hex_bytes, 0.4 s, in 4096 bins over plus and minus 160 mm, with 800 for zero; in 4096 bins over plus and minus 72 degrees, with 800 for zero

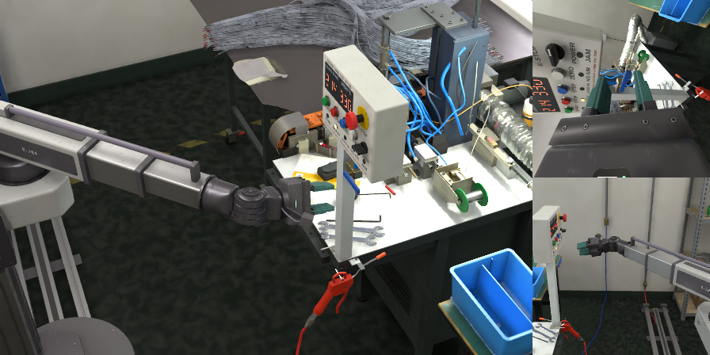R 90 1191 1341, 92 19 35, -1 89 -46, 38. Camera 2329, -2 64 76, 100 4 0

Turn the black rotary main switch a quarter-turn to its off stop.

86A7147D98AC8239BE997
